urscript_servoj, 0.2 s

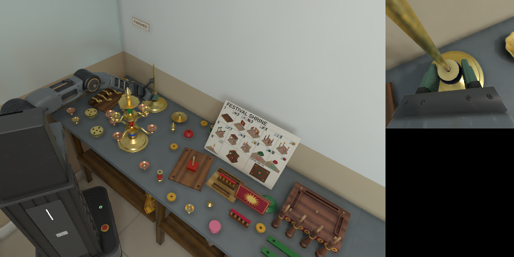R joints 58 82 50 -115 16 -54, 407 -653 842, 20 -80 -56, -97 -24 0, 48. Torso joints 575. Base. Camera -879 -259 1879, 62 -35 -70, -40 -91 9
servoj([1.0185, 1.4373, 0.8677, -2.0049, 0.2792, -0.9480])
rq_move(126)
set_torso([0.575])
set_base([0.000, 0.000, 0.0000])

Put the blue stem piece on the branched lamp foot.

servoj([1.0185, 1.4545, 0.8502, -2.0056, 0.2789, -0.9476])
rq_move(90)
set_base([0.000, 0.000, -0.0005])
